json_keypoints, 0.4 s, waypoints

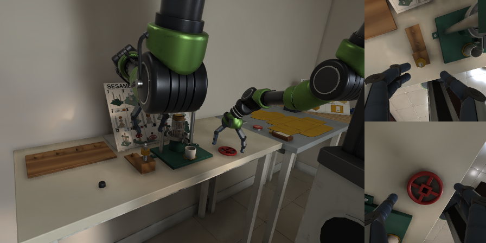R 575 -148 857, 0 0 -100, -65 -76 0, 113, tips 0 -66 146, 12 65 147, -12 65 147. L 490 222 979, 0 -1 -100, 0 -100 1, 58, tips 0 39 146, 12 -37 146, -12 -37 146. Base. Camera -207 314 1242, 91 -27 -31, -26 -96 8
{"right": {"points": [574.7, -147.4, 977.0, 618.1, -96.8, 857.1, 531.7, -198.3, 857.0], "thumb": [0.0, -65.6, 145.5], "index": [11.5, 64.6, 146.6], "middle": [-11.5, 64.9, 146.7]}, "left": {"points": [489.5, 222.5, 1099.1, 489.6, 182.8, 979.3, 489.6, 261.1, 978.9], "thumb": [0.0, 38.6, 145.6], "index": [11.5, -37.0, 146.4], "middle": [-11.5, -36.7, 146.5]}, "base": [0.0, 0.0, 0.000]}

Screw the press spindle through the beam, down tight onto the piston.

{"right": {"points": [574.7, -147.4, 977.2, 618.2, -96.6, 857.2, 531.5, -198.4, 857.2], "thumb": [0.0, -65.9, 145.4], "index": [11.5, 64.9, 146.4], "middle": [-11.5, 64.9, 146.1]}, "left": {"points": [477.5, 229.7, 1062.8, 477.5, 190.1, 942.9, 477.6, 268.9, 942.8], "thumb": [0.0, 38.5, 145.6], "index": [11.5, -36.6, 147.0], "middle": [-11.5, -37.1, 146.5]}, "base": [-0.3, 0.0, 0.000]}
